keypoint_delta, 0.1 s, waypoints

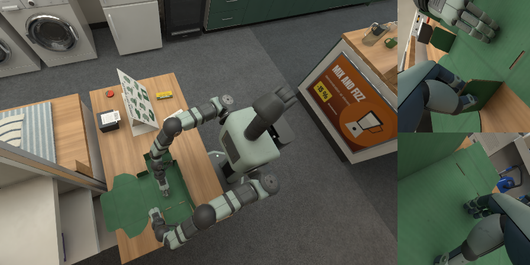R -95 1184 165, -5 100 -4, 39 -2 -92, 81, tips 13 -9 102, 18 89 104, 3 90 105, -11 90 102. L -136 1140 8, -20 98 -8, 40 0 -92, 0, tips 13 -32 104, 18 -41 105, 4 -42 104, -10 -41 103. Base. Camera 1197, 8 91 41, 100 -9 0

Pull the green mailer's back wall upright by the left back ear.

R500516498501497509500503508t501503500i500500500m497498502r500500500 L503500500498500500498500500t504467481i496521488m500507497r501506497 B500500500
